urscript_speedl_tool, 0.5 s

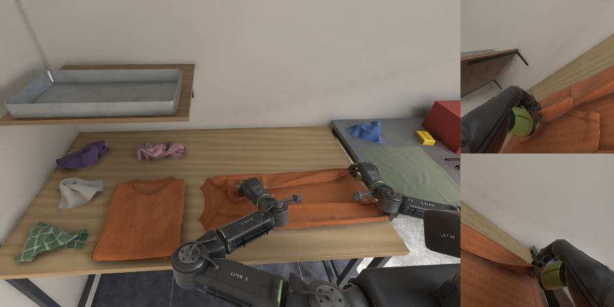R 542 744 763, -5 71 71, -4 -71 70, 0, tips 17 44 122, 22 60 126, 4 58 126, -13 53 121, -28 55 110. L 84 732 637, -24 84 49, 36 54 -76, 0, tips 14 -46 122, 22 -59 126, 3 -57 125, -12 -54 122, -28 -56 109. Base. Camera 777, 1 65 76, 100 -1 0

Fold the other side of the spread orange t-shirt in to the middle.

speedl(in_tool([-0.001, -0.003, -0.007, 0.28, 0.00, 0.00]), a=5) # right
rq_move(195) # right
set_thumb([-0.004, -0.048, 0.011]) # right
set_index([0.001, 0.029, 0.005]) # right
set_middle([0.000, 0.022, 0.004]) # right
set_ring([0.000, 0.021, 0.000]) # right
set_little([0.000, 0.019, 0.000]) # right
speedl(in_tool([0.002, 0.002, -0.003, -0.22, 0.01, 0.00]), a=5) # left
rq_move(195) # left
set_thumb([-0.003, 0.047, 0.011]) # left
set_index([0.000, -0.031, 0.006]) # left
set_middle([0.001, -0.023, 0.004]) # left
set_ring([0.000, -0.020, 0.000]) # left
set_little([0.001, -0.018, 0.000]) # left
set_base([0.000, 0.000, 0.000])
